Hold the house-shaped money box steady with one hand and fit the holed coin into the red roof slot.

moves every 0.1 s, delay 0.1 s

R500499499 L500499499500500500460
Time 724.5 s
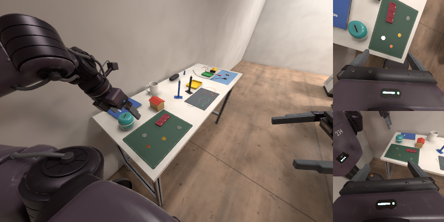C541 R567558286415544529531497595110e621556192 L461577329526593526588488455110e385537270

L501500500500502500460
R499500499 L503502501500504501460e502493502
L507505502500508502460e505486502
L511507504500513504460e507481506
L513508506500516504466e510477508
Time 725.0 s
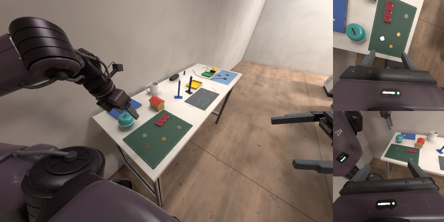C541 R567558286415544529531497595110e621556193 L464579331526594523582491444062e387531272

L515508507501517504500e513472506
L515508507501517504500e514474511
L514509506500517505500e513482520
L514509506500517505500e513487525
L515509507500517504500
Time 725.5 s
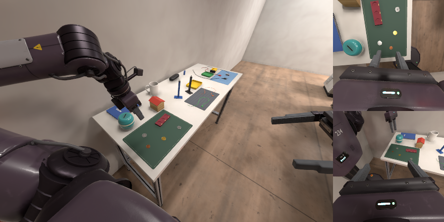C541 R567558286415544529531497595110e621555192 L472584335523596514560498420041e395519280

L514509507500518504500
L514509507501518504500e515493527
L514508507501517504500e517492526
L514509507500517504500
L514509507500517505500
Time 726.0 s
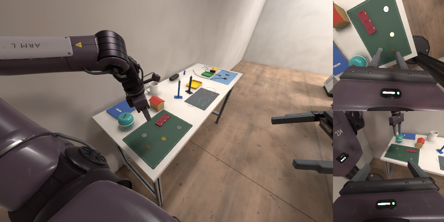C541 R567558286415544529531497595110e621556192 L481590339518598507529501404041e404514293

L514508507501517505500
L514508507501517504500
L514509508500517504500
L518512511500517504500e532491523
L525515514500516504500e534500531
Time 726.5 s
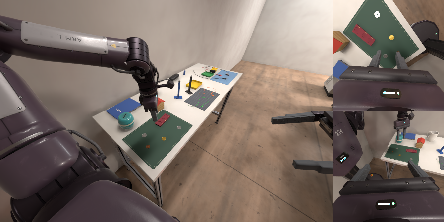C541 R567558286415544529531497595110e621556192 L490596345511599502496503400041e419506303

L531519518500516504500e539507537
L535522521500515504500e544512539
L537524522501515504500e547516537
L537524522501515504500e548519533
L533525519500513503500e544523528
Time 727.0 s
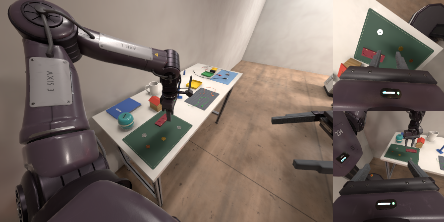C541 R566558286415544529531497595110e621556192 L511610357502600500463501407041e443513322

L527528515500510502500e537523521
L517530510501507501500e528519514
L507530505e517516510
L501526501501501500500
L499520499
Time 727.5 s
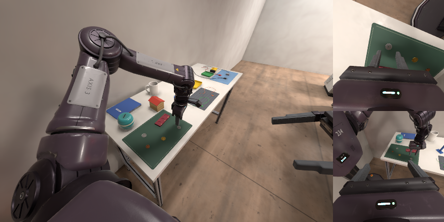C541 R566558286415544529531497595110e621556191 L518626361499600500455500411041e456523330

L499513499
L499506500
hold
hold
L499499499
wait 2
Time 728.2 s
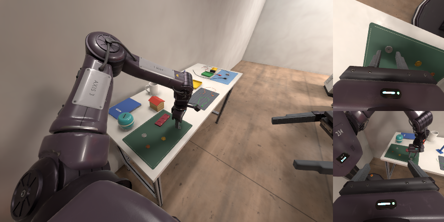C541 R566558286415544529531497595110e621556192 L518628361500600500455500411041e457524330

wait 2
L499499499
L498499498
hold
L499499499
hold
L500499499500500500497
L500501499
L500505499
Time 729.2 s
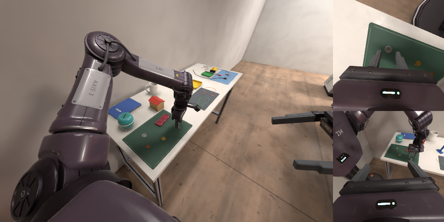C541 R566558286415544529531497595110e621556192 L518629361500600500455500411041e457524330

L500508500500500499500
L500509500
L500508499500500500497
L499507499
L499505499
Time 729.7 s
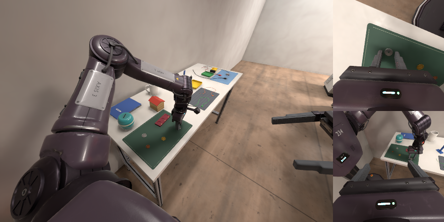C541 R566558286415544529531497595110e621556192 L518634361500600500455500411035e458526331

L500502499
hold
L499501499500500499497
hold
L499501500500500500497
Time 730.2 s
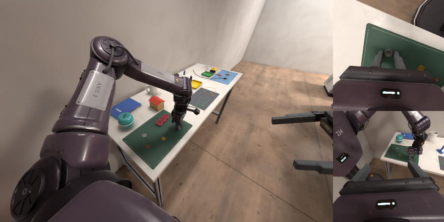C541 R566558286415544529531497595110e621556192 L518634361501600500455500411032e458527332

hold
L500501501500500500497
hold
L499501500500500500497
hold
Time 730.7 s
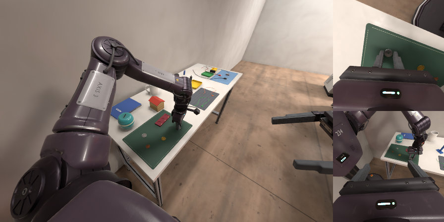C541 R566558286415544529531497595110e621556192 L518634361500600500455500411024e458527332

L499501500500500500497
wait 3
R496502505498502501460 L499492499
R491505513495503502460 L499482499
R484508523492505503460 L499470499500499499500e492490495
R479511532489508504500 L498462499500498498500
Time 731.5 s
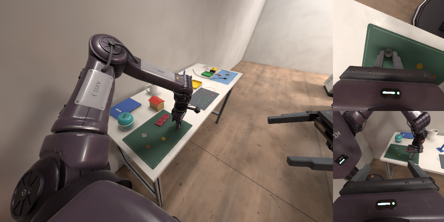C541 R564560290415544530534503594103e621557197 L518629361500600500455500411024e456524330

R477514537487510504460 L497465497501495495500
R476515539487510504460 L495474496501492491500
R475515540486510505460 L494482495501490489500
R475515540486511505460 L494488496502489487500
R476515540486511505500 L495490495502488486500
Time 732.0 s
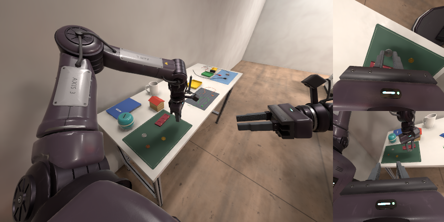C541 R550569314417544534550533580024e617561217 L516613359518598504471509405024e437522327

R477516539486510505500 L495490495502487486500
R477516539486510505500 L494489495502487486500
R477515539486511505500 L494489495502488486500
R477515539487511505500 L494489495502488487500
R477515539487510505500 L494489494502488487500
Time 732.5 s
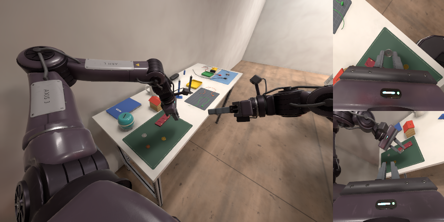C541 R538578336419546537559557557013e607564238 L513608357541590514498517401024e415535321

R478515538486510505500 L494489495502488486500
R477515537487510504500 L494489495502488486500
R476517530490508503500 L494490495502488487500
R475519521493506503500 L495490495501489488500
R475520510496504502500 L496492496501493492500
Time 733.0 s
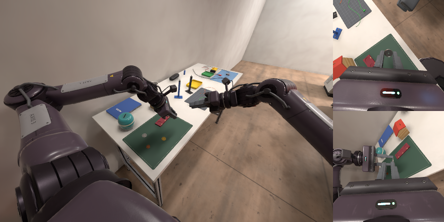C541 R524588355421548538560572534013e593564253 L510602355558576529525516405024e400559312

R476519503 L498495497501496495500
R482514500 L499497498
R487510499 L500498499500499499500
R492506498 L500499499
R497502498
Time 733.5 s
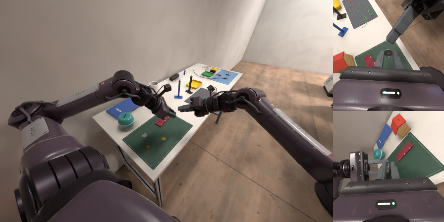C541 R515595356421548539560573532013e589569256 L509601355561573532530516406024e399565310

L500499498
R500499498
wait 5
R500498497 L501499498
hold
hold
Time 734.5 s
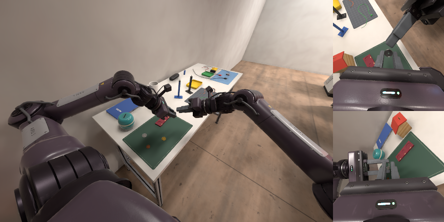C541 R515595356421548539560573532013e589569255 L510601355561573532530516406024e399564310

R501499498 L500499498
hold
R500499498
R499500498
R498501499
R497502499
R496504499500501500500
R494505499
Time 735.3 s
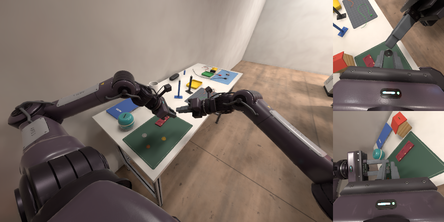C541 R514596356421548539560573532013e588570256 L510601354561573532530516406024e399564310

R493505499
R494504499
R496502498
R498501498
hold
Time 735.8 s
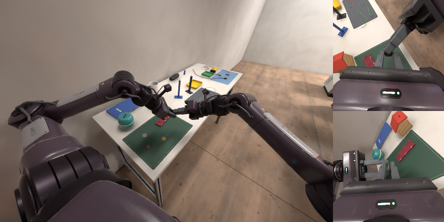C541 R511599356422548540561573531013e587571256 L510601354561573532530516406024e399564310

hold
R500499498500500500488
hold
hold
hold
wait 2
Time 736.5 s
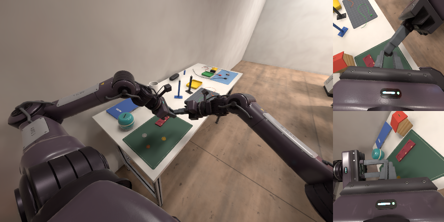C541 R511599356422548539561573531001e587572256 L510601354561573531530516406024e399564310

hold
hold
L500499498501500500526
hold
hold
hold
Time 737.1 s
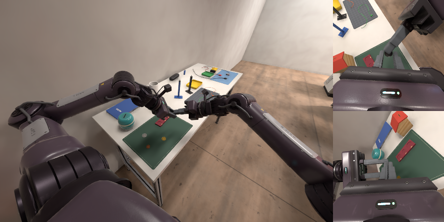C541 R511599356422548540561573531001e587572256 L510601354561573532530516406041e399565310

hold
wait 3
L499499498
L498500498
L495503498
L489509497e495514490
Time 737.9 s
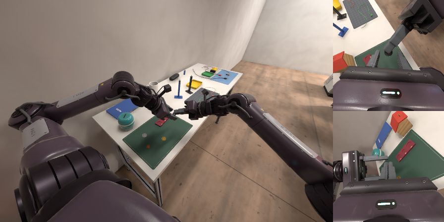C541 R511599356422548540561573531001e587571256 L509601354561573532530516406050e398567309

L483511500500499500500e494520486
L478508507499496499500
L476502517499493497540
R501499499 L474495528499491496540
L473489535498489496540
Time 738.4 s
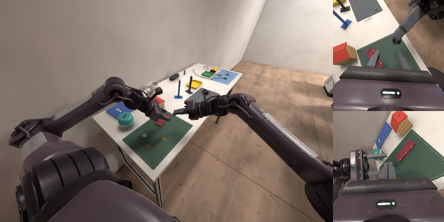C541 R511599357422548540561573531001e587571256 L498605360561571536538514408050e396580300

L472486539498488496540
L472486540499487495540
L472486540499487495540
L472485540499487495536
L473486538498488495500
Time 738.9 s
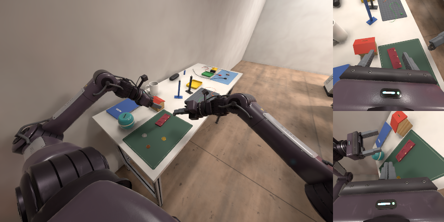C541 R511599357422548540561573531001e587571256 L482598383557567547559506419096e396580301

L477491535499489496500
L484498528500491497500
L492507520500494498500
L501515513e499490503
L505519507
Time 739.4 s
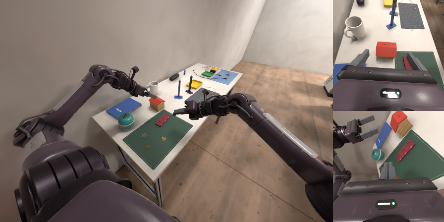C541 R511599356422548540561573531001e587571256 L474598400554565554571500430110e397575304

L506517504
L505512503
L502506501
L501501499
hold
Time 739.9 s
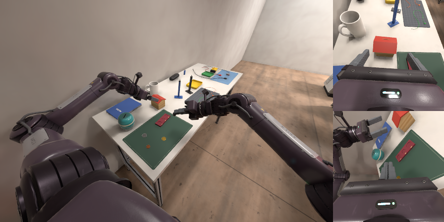C541 R511599356422548540561573531001e587571256 L476605403553565555571500430110e397574304

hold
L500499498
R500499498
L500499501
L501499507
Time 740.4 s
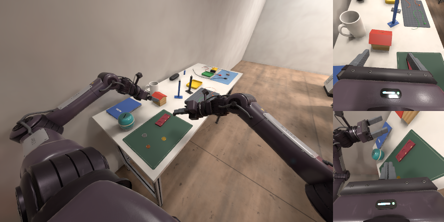C541 R511599356422548540561573531001e587571256 L476605403553565555571500430110e397574305

L504498515
L506498522500501500500
L506500526
L505503524
L506507519
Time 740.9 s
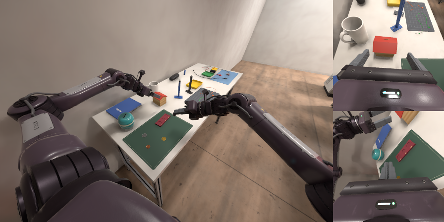C541 R511599356422548540561573531001e587571256 L479607417554565554571500429110e402556313

L507513512
L507517507501501500500
L507517506
L508514506
L508511506
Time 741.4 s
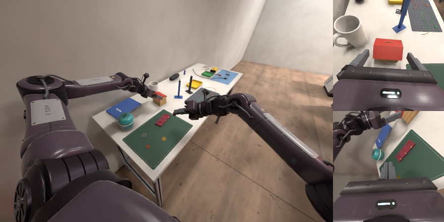C541 R511599356422548540561573531001e587571256 L483615422554565554570500429110e410547320

L508508505
L506505503
L504502501
hold
hold
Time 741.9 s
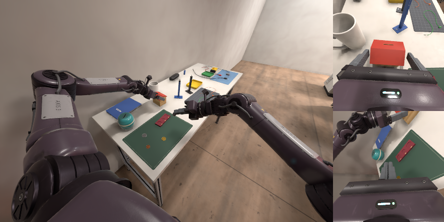C541 R511599356422548540561573531001e587571256 L486619424554565554570500429110e414545323

L499498498500500500460
L499499498500500500460
L500499498500500500460
L500499498500500500460
L500498498500500500460
L500498498500500500490
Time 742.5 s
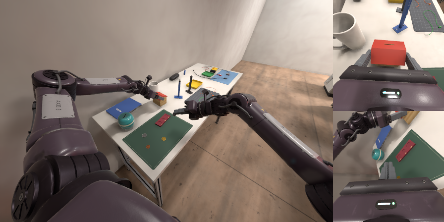C541 R511599356422548540561573531001e587571256 L486619424554565553570500429093e414545323

L500498498500500500490
L500498498500500500490
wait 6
L499497498
hold
hold
hold
R503495501501501498500 L500490498
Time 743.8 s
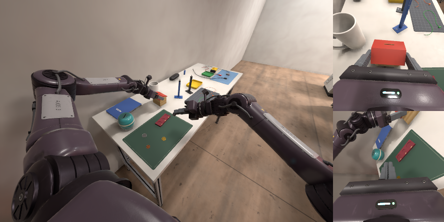C541 R511599356422548540561573531001e587571256 L486618424554565553570500429093e414545323

R506490505502502496500 L500479498
R510483510504504494500 L500466498
R514478514505505493500 L500456497
R517475517506506491500 L503454492500501500500e496493495
R518474518507507490500 L508460484500504500500
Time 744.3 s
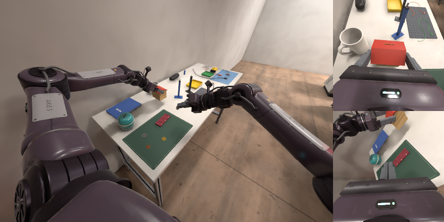C541 R518588365433555551573561531001e587562257 L487598422555565553569500427093e411542320

R518473518507507490500 L516473472500507500500
R518473518507507491500 L524484462500510500500
R517475517506507491500 L528491455500512500500
R515479515505506491500 L530494452500513500500
R510488511504504494500 L529496451500513500500
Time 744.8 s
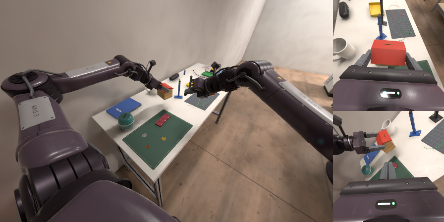C541 R527576375450558564586543527001e583550259 L501591400565565540552501415093e405545316

R504497506503503496500 L529496451500513500500
R499506501502502498500 L530496451500513500500e499505500
R495511497 L529496452500513500500
R496511496 L524497458500511500500
R497507497 L519496468500508499500
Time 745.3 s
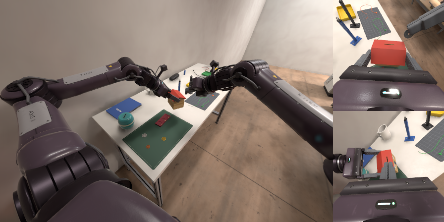C541 R526580376453558566587541526001e583552259 L516590376572565525532501405093e403548315

R498505497 L511497480499505499500
L504498491500503500500
R499500498 L501499496
L500499498500500500500
R500499498
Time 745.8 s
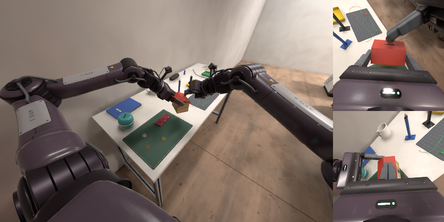C541 R525581376453558566587541526001e583553259 L518590372573565522529500404093e404547315

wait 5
L500499498
hold
hold
L500499498
hold
R501500499
R501501499
R501501499500499500500
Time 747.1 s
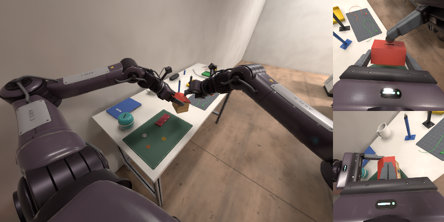C541 R526582376452558566587541527001e583553260 L518590372573565522529500404093e404547315

R500502498
R499502498
R499503498
R499503497
R499503497
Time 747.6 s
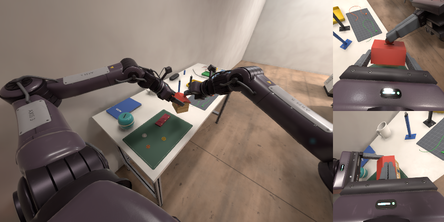C541 R525584376452558566587541527001e583554260 L518590372573565522529500404093e404547315

R499503498
R498502498
R499501497
hold
R500499498
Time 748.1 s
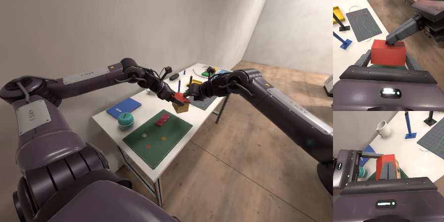C541 R525585376452558566587541527001e583555260 L518590372573565522529500404093e404547315

hold
hold
R500499498500500500515
hold
hold
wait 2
